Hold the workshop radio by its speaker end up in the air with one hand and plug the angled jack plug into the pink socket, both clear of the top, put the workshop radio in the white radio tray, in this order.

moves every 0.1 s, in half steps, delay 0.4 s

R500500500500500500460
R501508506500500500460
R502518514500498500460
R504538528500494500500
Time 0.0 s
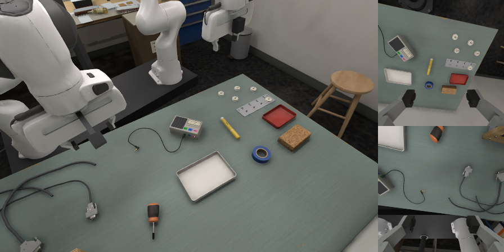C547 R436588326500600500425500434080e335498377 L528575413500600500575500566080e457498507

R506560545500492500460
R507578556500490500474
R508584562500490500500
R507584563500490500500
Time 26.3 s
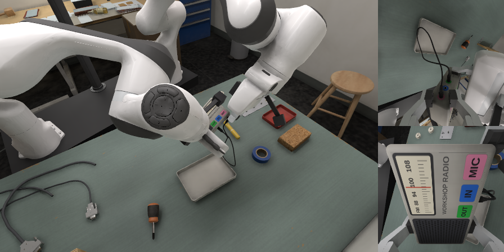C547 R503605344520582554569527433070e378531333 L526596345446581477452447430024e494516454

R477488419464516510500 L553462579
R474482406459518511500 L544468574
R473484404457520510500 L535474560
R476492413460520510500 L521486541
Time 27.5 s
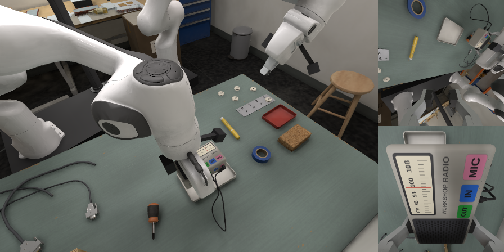C547 R494610312510600498546494412070e377523343 L549578371446580476452447430024e496510467

R510556533502500504500
R507538523502500504500
R503522515
R502508507
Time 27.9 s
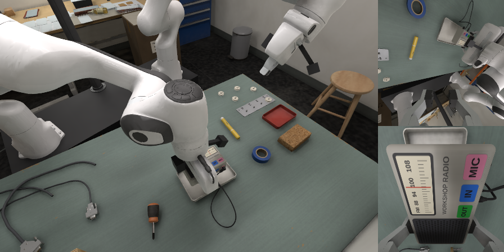C547 R497626322503600499547498412070e385531342 L549578371446581476452447430024e496510467

hold
hold
hold
R500508500
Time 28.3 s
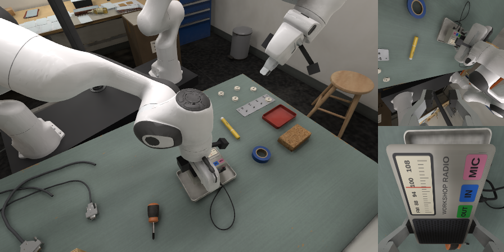C547 R498634327500600500547500412070e389536342 L549578371446581476452447430024e496510467

R500518500
R499526502
R500526500
R500522500
R500516500
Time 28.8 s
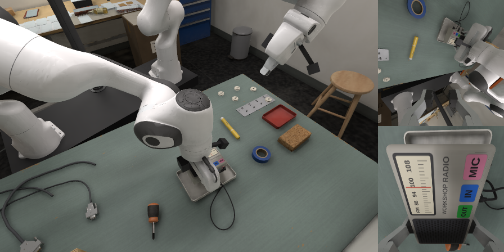C547 R498634327500600500547500412070e389537342 L549578371446581476452447430024e496510467

R500512500
R500508500
hold
hold
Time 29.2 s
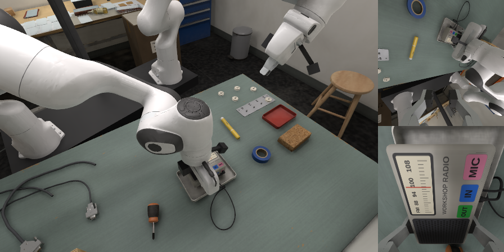C547 R498640327500600500547500412070e391539342 L549578371446581476452447430024e496510467

R500502500500500500510
hold
hold
hold
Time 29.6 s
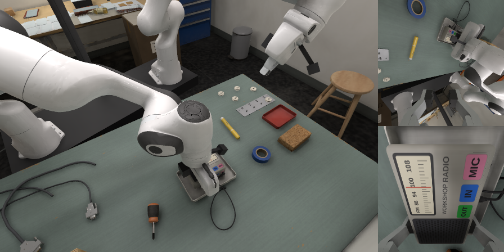C547 R498642327500600500547500412070e391540342 L549578371446581476452447430024e496510467

hold
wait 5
R500492500
R500482500
R500464500
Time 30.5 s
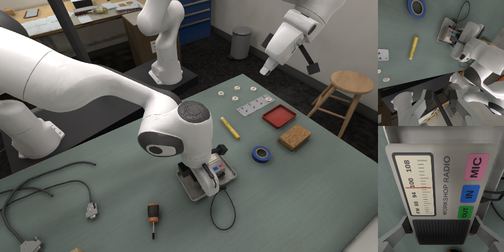C547 R498642327500600500547500412080e391540342 L549578371446581476452447430024e496510467

R499448502
R493438502
R484438505
R474440508
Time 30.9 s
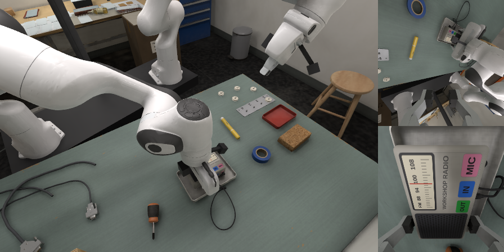C547 R498640327500600500547500412080e391539342 L549578371446581476452447430024e496510467

R467442510
R470454510
R478472506
R489486504
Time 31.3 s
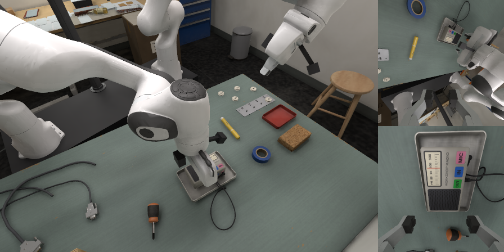C547 R496626328501600500547500412080e386532344 L549578371446580476452447430024e496510467

R497494500
hold
hold
hold
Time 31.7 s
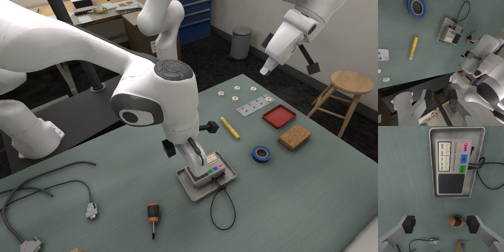C547 R490618329501600500547500412080e380523346 L549578371446581476452447430024e496510467

R500500500
hold
hold
hold
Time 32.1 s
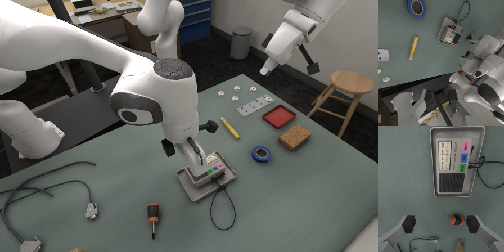C547 R490617329500600500547500412080e379523346 L549578371446581476452447430024e496510467

hold
hold
hold
hold
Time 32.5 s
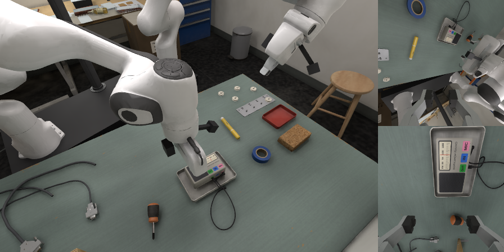C547 R490617329500600500547500412080e379523346 L549578371446581476452447430024e496510467

hold
hold
hold
hold
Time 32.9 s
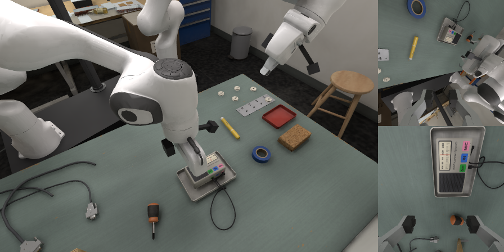C547 R490617329500600500547500412080e379523346 L549578371446581476452447430024e496510467

done
